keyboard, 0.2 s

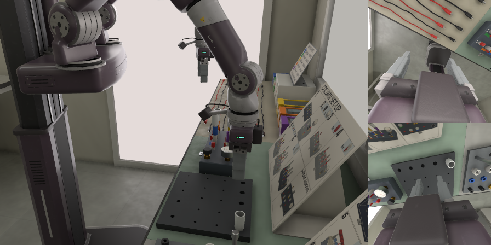R 129 386 636, 0 100 0, -23 0 -97, 38. L 75 313 1265, 0 100 0, 6 0 -100, 94. Base. Camera 1297, 0 38 92, 100 1 0

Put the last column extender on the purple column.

R> a3 f19 s41
